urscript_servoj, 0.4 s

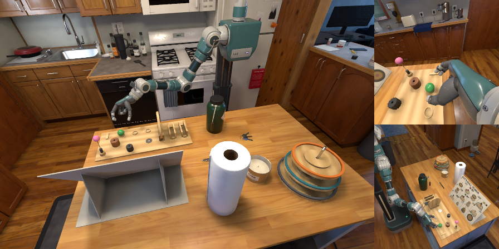R joints -7 29 64 88 17 -54 62, 303 -758 101, 69 -19 -70, -26 -97 2, 68, tips 15 5 124, 24 88 126, 6 88 125, -10 41 66, -21 39 59. Torso joints 816. Base. Camera 1122 -534 667, -76 14 -64, 21 98 -4
servoj([-0.1197, 0.5126, 1.1213, 1.5410, 0.2950, -0.9496, 1.0819])
rq_move(75)
set_thumb([0.015, 0.005, 0.124])
set_index([0.024, 0.088, 0.126])
set_middle([0.006, 0.088, 0.125])
set_ring([-0.010, 0.041, 0.066])
set_little([-0.021, 0.039, 0.059])
set_torso([0.816])
set_base([0.000, 0.000, 0.0000])

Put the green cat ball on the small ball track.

servoj([-0.0924, 0.5077, 1.1074, 1.4713, 0.2385, -0.8988, 1.1260])
rq_move(74)
set_index([0.024, 0.089, 0.126])
set_ring([-0.010, 0.041, 0.065])
set_base([0.000, 0.000, -0.0001])
